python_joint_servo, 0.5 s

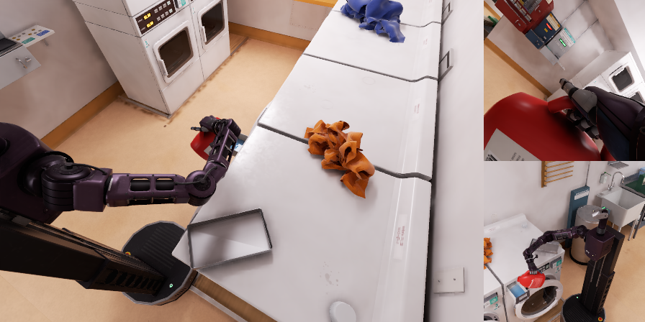R joints 53 52 -55 73 -56 61 98, 543 -198 84, 18 35 -92, 18 91 38, 0, tips 55 80 67, 19 31 53, 4 30 46, -10 29 42, -23 29 48. Torso joints 829. Camera 65 -646 805, 48 27 -84, 47 -88 -2
arm.servo_j([0.918, 0.903, -0.962, 1.280, -0.971, 1.069, 1.719])
arm.gripper.move(0.000)
arm.move_thumb(0.055, 0.080, 0.067)
arm.move_index(0.019, 0.031, 0.053)
arm.move_middle(0.004, 0.030, 0.046)
arm.move_ring(-0.010, 0.029, 0.042)
arm.move_little(-0.023, 0.029, 0.048)
torso.move(0.829)

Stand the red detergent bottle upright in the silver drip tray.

arm.servo_j([0.923, 0.911, -0.964, 1.293, -0.977, 1.065, 1.729])
arm.move_thumb(0.054, 0.081, 0.067)
arm.move_index(0.019, 0.032, 0.050)
arm.move_middle(0.005, 0.033, 0.046)
arm.move_ring(-0.010, 0.030, 0.040)
arm.move_little(-0.024, 0.031, 0.047)
